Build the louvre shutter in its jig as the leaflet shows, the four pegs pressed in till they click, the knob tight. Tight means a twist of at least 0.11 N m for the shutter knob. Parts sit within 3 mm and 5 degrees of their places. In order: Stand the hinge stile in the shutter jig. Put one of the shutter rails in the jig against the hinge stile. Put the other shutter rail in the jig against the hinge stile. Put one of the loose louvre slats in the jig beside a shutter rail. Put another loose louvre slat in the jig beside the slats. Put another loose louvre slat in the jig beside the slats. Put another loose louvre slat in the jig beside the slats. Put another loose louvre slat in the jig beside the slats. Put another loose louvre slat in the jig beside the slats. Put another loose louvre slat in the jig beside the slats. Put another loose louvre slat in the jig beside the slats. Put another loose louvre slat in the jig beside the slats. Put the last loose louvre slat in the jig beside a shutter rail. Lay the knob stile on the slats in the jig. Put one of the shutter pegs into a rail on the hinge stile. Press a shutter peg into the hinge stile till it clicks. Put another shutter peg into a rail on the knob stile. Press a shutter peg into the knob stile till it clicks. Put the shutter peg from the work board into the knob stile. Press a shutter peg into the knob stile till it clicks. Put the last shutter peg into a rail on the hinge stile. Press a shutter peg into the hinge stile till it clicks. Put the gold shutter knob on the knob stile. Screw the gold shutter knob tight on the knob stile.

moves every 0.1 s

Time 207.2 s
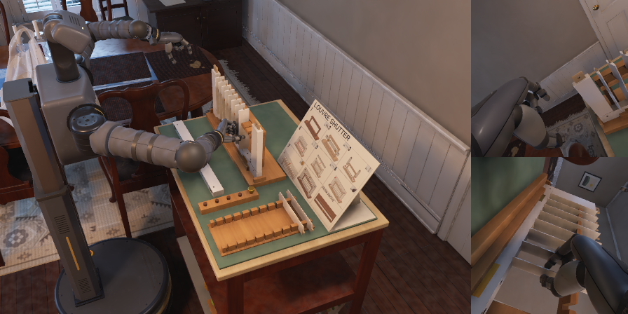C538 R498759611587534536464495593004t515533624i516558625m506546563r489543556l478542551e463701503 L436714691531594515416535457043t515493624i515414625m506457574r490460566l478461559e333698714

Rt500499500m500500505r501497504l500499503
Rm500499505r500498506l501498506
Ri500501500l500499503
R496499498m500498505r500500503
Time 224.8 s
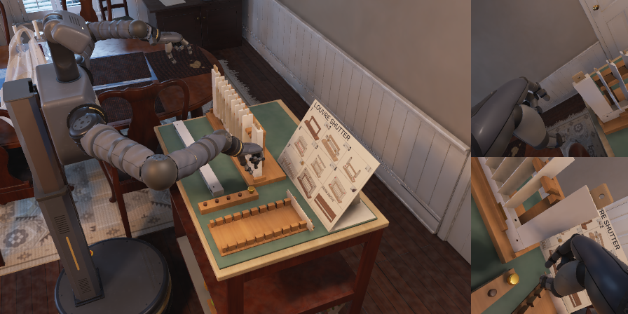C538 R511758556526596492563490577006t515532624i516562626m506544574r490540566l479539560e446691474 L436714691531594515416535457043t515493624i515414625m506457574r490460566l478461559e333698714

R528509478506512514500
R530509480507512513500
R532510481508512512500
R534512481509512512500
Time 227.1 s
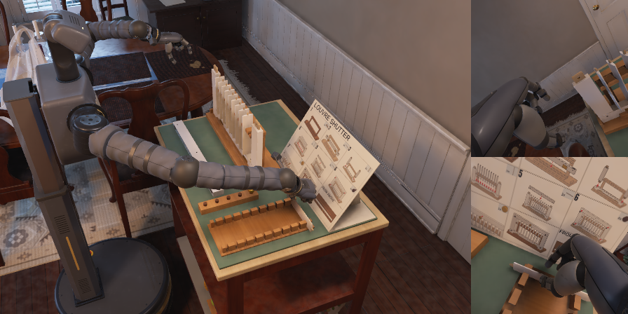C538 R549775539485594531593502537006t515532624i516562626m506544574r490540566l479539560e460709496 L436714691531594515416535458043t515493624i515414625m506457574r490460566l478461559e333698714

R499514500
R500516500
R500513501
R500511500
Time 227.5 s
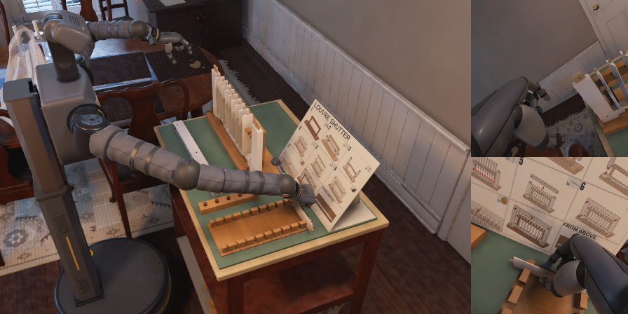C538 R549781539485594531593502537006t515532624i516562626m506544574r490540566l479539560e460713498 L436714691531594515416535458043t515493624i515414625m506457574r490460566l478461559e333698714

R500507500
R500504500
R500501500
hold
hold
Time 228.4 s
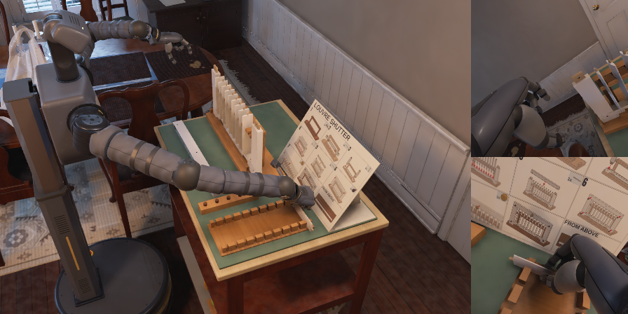C538 R549783539485594531593502537000t515536625i516557626m506544574r490540566l479539560e460714499 L436714691531594515416535458043t515493624i515414625m506457574r490460566l478461559e333698714

Rt500505500i501494500
Rt500503499i501495498
Rt501508497i502490496m500500498r500500498l500500498
Rt501514494i502487494m500500497r500500497
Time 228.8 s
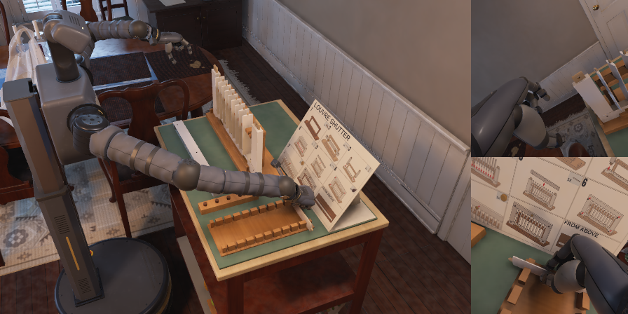C538 R549783539485594531593502537000t515536625i517553626m506544573r490540565l479539559e460714499 L436714691531594515416535457043t515493624i515414625m506457574r490460566l478461559e333698714

Rt502516494m500500497l501500497
Rm500500497r500500497l501501497
R500499500i502487494m500500497r500500497
R500496500t501513495m500500497l500500498
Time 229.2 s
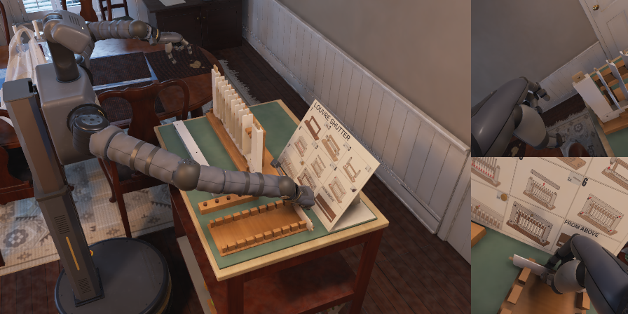C538 R549783539485594531593502537000t515538624i516555625m506544569r490540561l479540555e460714499 L436714691531594515416535458043t515493624i515414625m506457574r490460566l478461559e333698714

R500492500m500500497r500500497l500500498e499491497
R500487500
R500483500m500500497r500501497l500501498
R499478500
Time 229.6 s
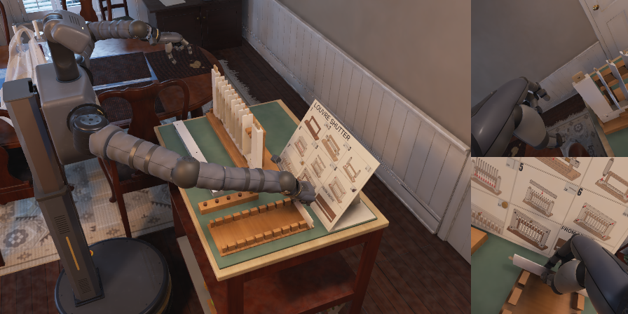C538 R549778539485594531593502537000t515538624i516555625m506544567r490540559l479540553e460710497 L436714691531594515416535458043t515493624i515414625m506457574r490460566l478461559e333698714

R498475500499500499500m500500497r500501498l500501498
R492477501496496495500
R483482503493492490500
R477486505491490488500m500501498r500501499l500501499
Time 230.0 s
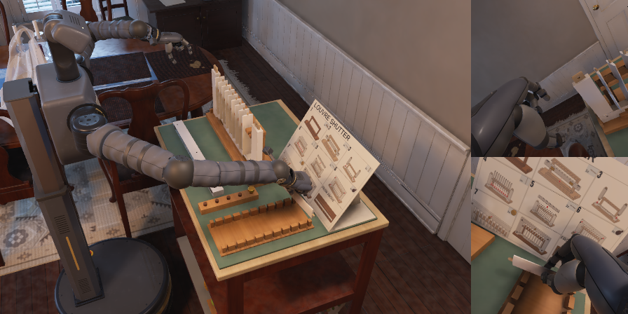C538 R544768540493597523590496544000t515538624i516555625m506544564r490541557l478541551e456703489 L436714691531594515416535458043t515493624i515414625m506457574r490460566l478461559e333698714

R474488507490490488500e485479476 Le499500500
R473490509490490488500e486480480
R473491510491489488500r499501499
R473492511491489488500
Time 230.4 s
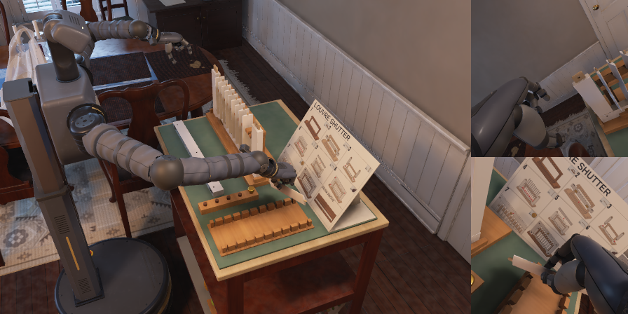C538 R533764543509599509580487559000t515538624i516555625m506545563r490542556l478542551e450695479 L436714691531594515416535457043t515493624i515414625m506457574r490460566l478461559e333698714

R473492513491490488500
R473492514491491488500e488502486
R474492515491491487500e489507487
R476493516492490486500e490505489
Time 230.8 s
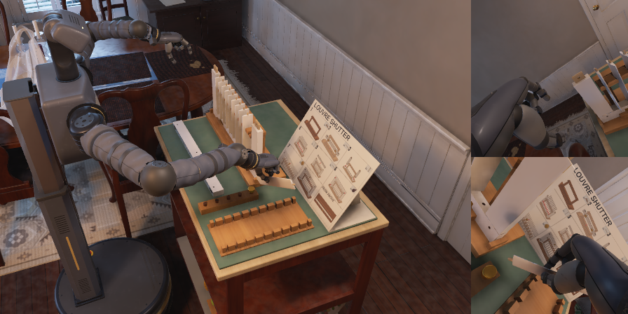C538 R522760548528596499568481571000t515538624i516555625m506545563r489543556l478542551e445695473 L436714691531594515416535458043t515493624i515414625m506457574r490460566l478461559e333698714

R477493518493490485500e494503494
R477493519493491485500
R478492519494491485500
R479494520494490485500
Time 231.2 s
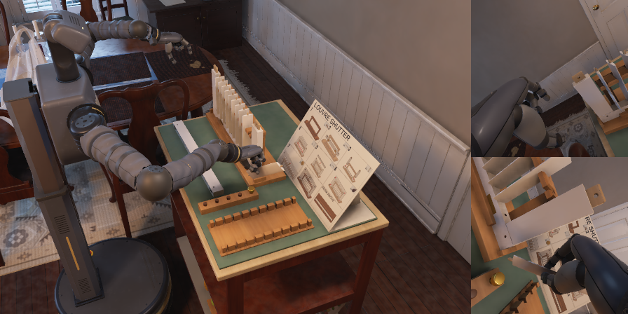C538 R513757556549587496552474582000t515538624i516555625m506545563r489543556l478542551e442697470 L436714691531594515416535457043t515493624i515414625m506457574r490460566l478461559e333698714

R480494521495490485500
R480494522496491484500
R481495522497491484500
R482495523497490485500
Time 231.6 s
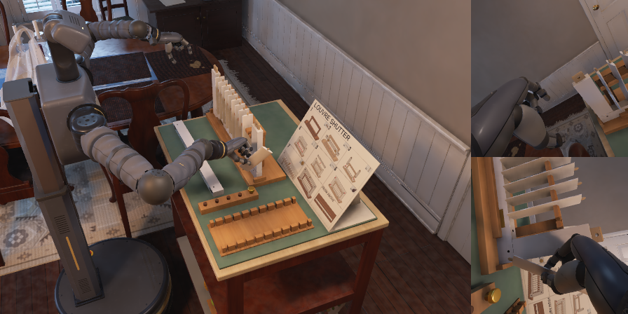C538 R505754566569573499533469589000t515538624i516555625m506545563r489543556l478542551e443701470 L436714691531594515416535457043t515493624i515414625m506457574r490460566l478461559e333698714

R483496522497490485500t503512496
R483497521497490484500
R484498520497490484500
R486499519497490485500e506507507
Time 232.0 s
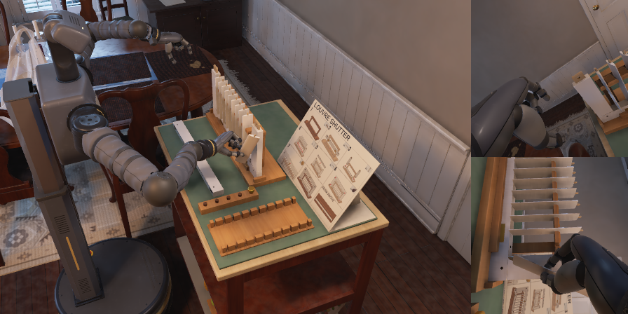C538 R499752575583555508512468594000t516538624i516554625m506545563r489543556l478542551e445705473 L436714691531594515416535458043t515493624i515414625m506457574r490460566l478461559e333698714

R488500518497489485500e506505507
R490502515497489485500
R492503514496489485500
R495503513496490485500
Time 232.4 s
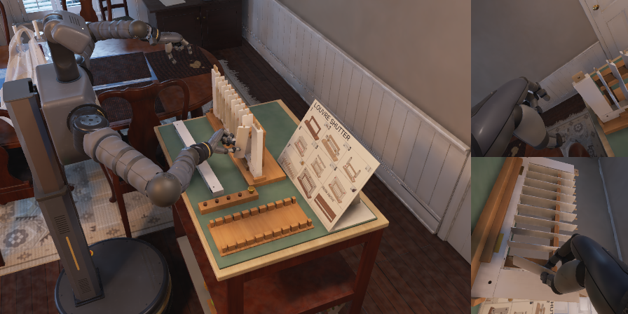C538 R495752582591536520490473596000t516538624i516554625m506545563r489543556l478542551e447708475 L436714691531594515416535457043t515493624i515414625m506457574r490460566l478461559e333698714

R497505511496490485500
R500506510495490485500
R504507509495490485500
R508508508495490485500
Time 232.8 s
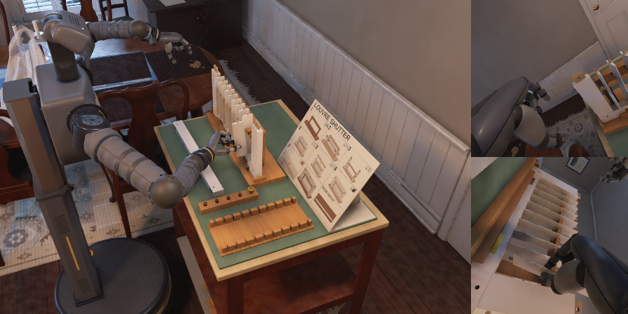C538 R496754587593517532471484594000t516538624i516554625m506545563r489543556l478542551e448712478 L436714691531594515416535457043t515493624i515414625m506457574r490460566l478461559e333698714

R510509507494491485500
R511507506495493488500
R510505504496495491500
R505502502498497495500
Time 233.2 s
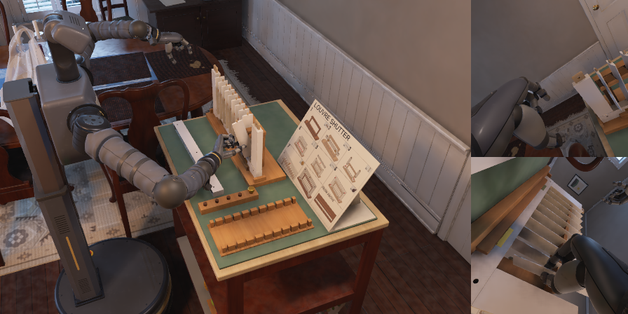C538 R500756590592504540460496592000t516538624i516554625m506545563r489543556l478542551e450714480 L436714691531594515416535458043t515493624i515414625m506457574r490460566l478461559e333698714

hold
R500500500
R500500500500500500500
hold
R502501501498502500500
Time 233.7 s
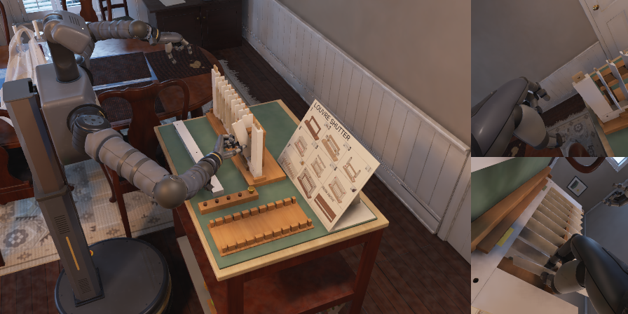C538 R500756590591503540460496591000t516538624i516554625m506545563r489543556l478542551e450714480 L436714691531594515416535458043t515493624i515414625m506457574r490460566l478461559e333698714

R503502501496504501500
R501502501
hold
hold
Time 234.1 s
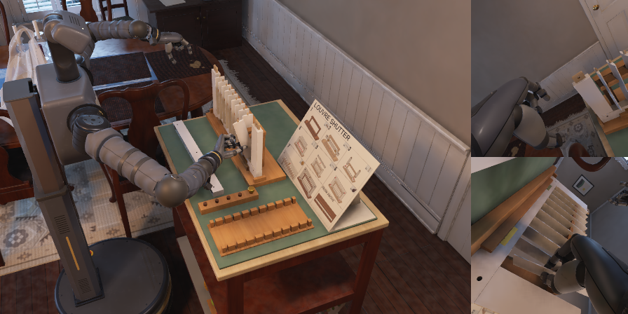C538 R501757590593505537463499593000t516538624i516554625m506545563r489543556l478542551e450714481 L436714691531594515416535458043t515493624i515414625m506457574r490460566l478461559e333698714

hold
R500500501
R500501501
R500503501499500500500
R501504500499500501500
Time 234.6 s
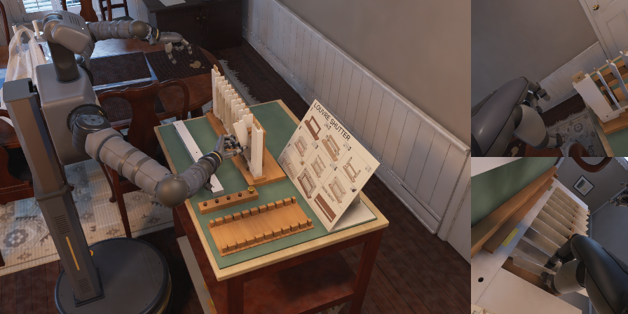C538 R501758591593506537463500593000t516538624i516555625m506545563r489543556l478542551e451714482 L436714691531594515416535457043t515493624i515414625m506457574r490460566l478461559e333698714

R503503501498500504500t501513496
R504501502498500506500e503494503
Re503494503
hold
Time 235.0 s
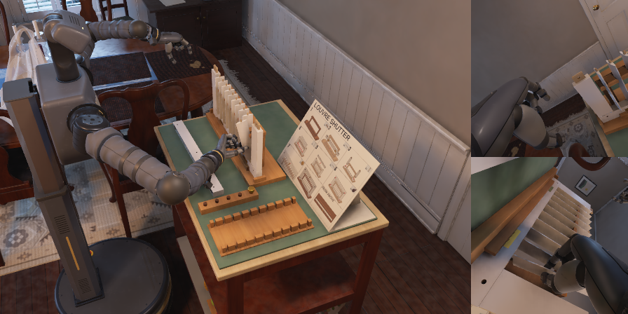C538 R502759591592511537463499593000t515538624i516555625m506545563r489543556l478542551e452713483 L436714691531594515416535458043t515493624i515414625m506457574r490460566l478461559e333698714

hold
hold
hold
R503500501499500505500
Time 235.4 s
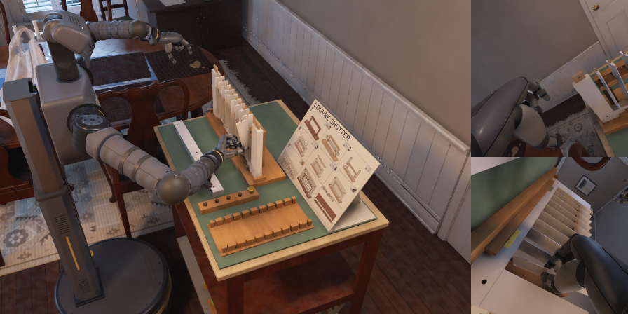C538 R502759591592512537463499593000t515538624i516555625m506545563r489543556l478542551e452713483 L436714691531594515416535458043t515493624i515414625m506457574r490460566l478461559e333698714

R506499502498501510500
R508498503497501511500
R507499503496500510500
R506500502497500508500
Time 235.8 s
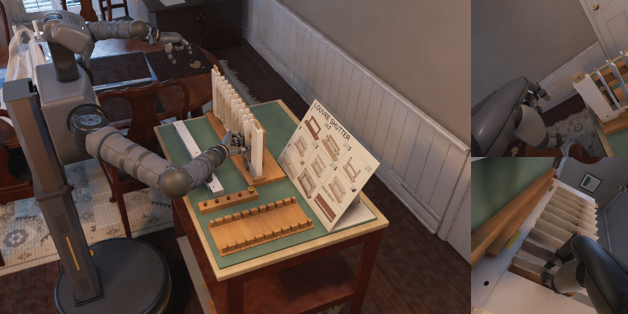C538 R505759592589528535464498593000t515538624i516555625m506545563r489543556l478542551e453709484 L436714691531594515416535457043t515493624i515414625m506457574r490460566l478461559e333698714

R504501502498500506500
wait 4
Rt501507498i501493498
Rt501500500i500501500
Rt500499500i500501500
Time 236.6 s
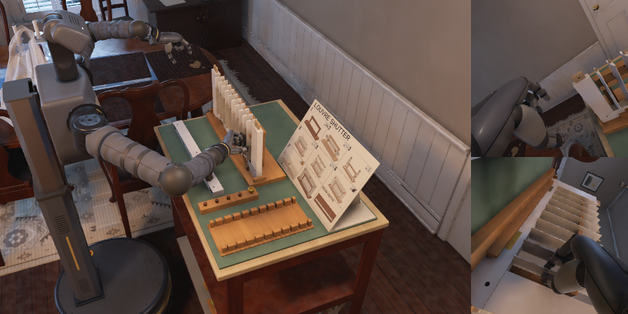C538 R506760592588532535464498593000t515537624i516555626m506545563r489543556l478542551e454707485 L436714690531594515416535458043t515493624i515414625m506457574r490460566l478461559e333698714

Rt500497500i500503500
Rt500496500i499503500
Rt500496500i499505500m500500502r500499502l500499501
Rm500497504r501497503l501497503
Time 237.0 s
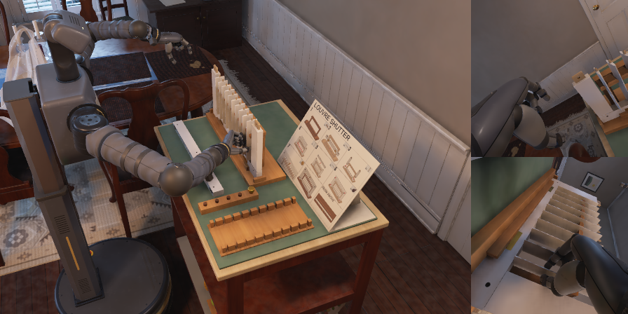C538 R506760593588532535464498593003t514534624i516558626m506545563r489543556l478542551e454707485 L436714691531594515416535457043t515493624i515414625m506457574r490460566l478461559e333698714

Rm500499505r500498506l500499504
Rm500499507r500499504l501499503
Ri500501500m500500506r500500503l501499506
R498499499m500500505r500500502
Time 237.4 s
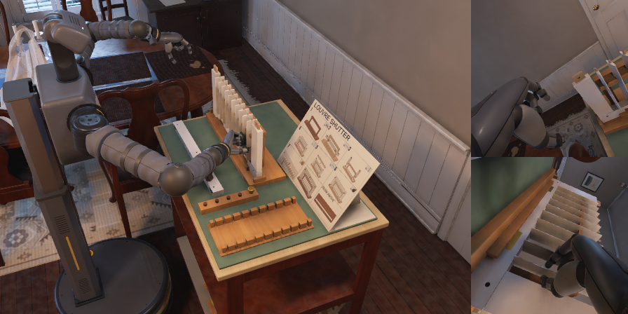C538 R506760593588532535464498593005t514532624i515561626m506543569r490540561l478540555e454707485 L436714691531594515416535457043t515493624i515414625m506457574r490460566l478461559e333698714

R494498497r500500502
R488498495m500500502r500500502
R480499493r500500502
R480500493501502504500r500500502
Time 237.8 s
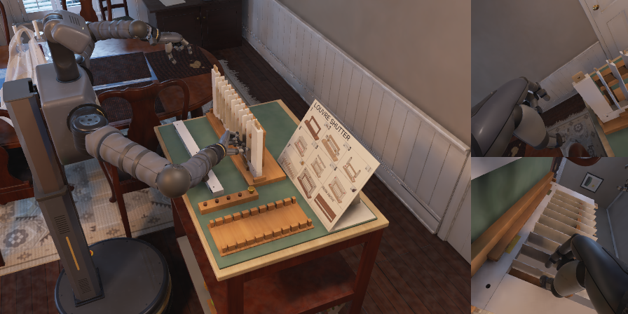C538 R501759591588532535464498593006t514532624i515562626m506543574r490540564l479539559e452706482 L436714691531594515416535458043t515493624i515414625m506457574r490460566l478461559e333698714

R486500497503507509500r500500502
R493500500503508509500
R497500501502504505500
hold
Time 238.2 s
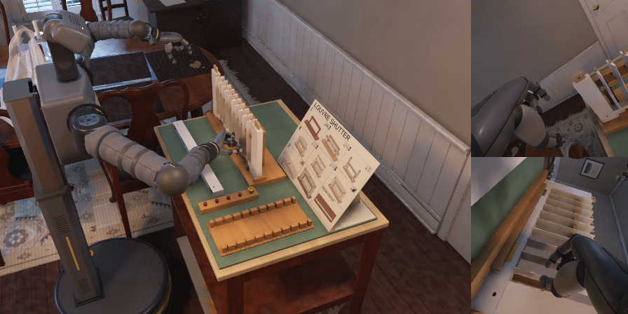C538 R497759590587540529472491596006t514532624i515562626m506543574r490540566l479539559e452705482 L436714691531594515416535457043t515493624i515414625m506457574r490460566l478461559e333698714

hold
hold
hold
hold
Rt500495501i500507501m500500504
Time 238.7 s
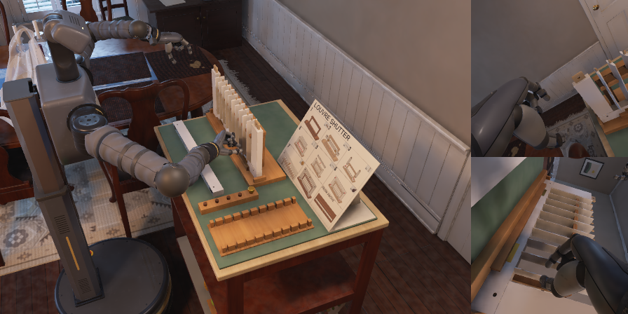C538 R497760590587540529472491596006t514532624i515562626m506543574r490540566l479539559e452705482 L436714691531594515416535457043t515493624i515414625m506457574r490460566l478461559e333698714

Rt500482503i501520503m499505523
R500500500t500467501i503530501m497528544
Rt501463498i507534498m498549544
Rt501473496i506525496m498555527
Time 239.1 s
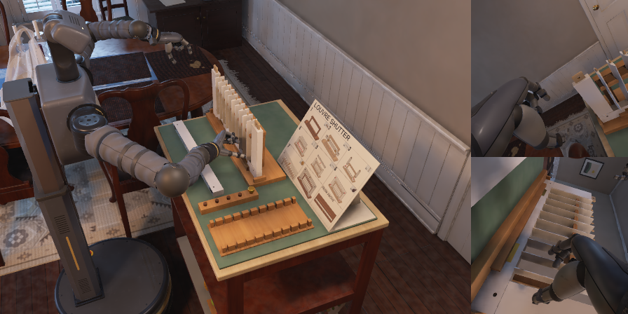C538 R497760590587540529472491596076t515497625i520598627m503578622r490540566l479539559e452705482 L436714691531594515416535458043t515493624i515414625m506457574r490460566l478461559e333698714

Ri505514497m503534508
Rm503519500
hold
hold
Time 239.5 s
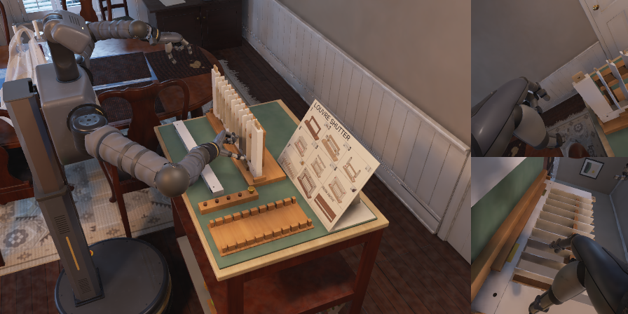C538 R497760590587540529472491596096t515488623i523605624m506606625r490540566l479539559e452705482 L436714691531594515416535458043t515493624i515414625m506457574r490460566l478461559e333698714

hold
R495501502502504506500t500508501i500496501m500495500e504494505
R489502505504509512500t500516501i500488501m500487500
R485503508504511514500t500515501i500488501
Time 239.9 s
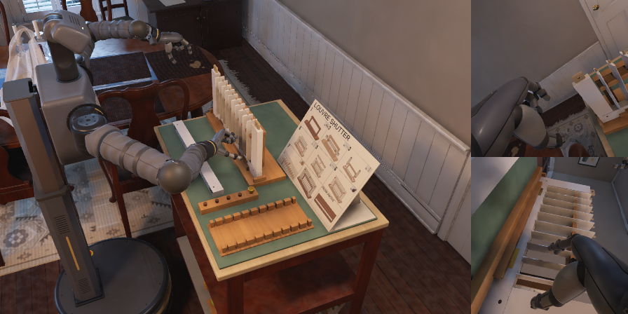C538 R494761591584549523482485597082t515499624i523596627m506597625r490540566l479539559e454703484 L436714690531594516416535458043t515493624i515414625m506457574r490460566l478461559e333698714

R484506508504511514500t500512500m500487500
R484506509504511514500t500511500i501492499m500488500
R484506510504511515500t500507500i500491499m500488500
R484506511504511514500t500505500i500490499m500495500
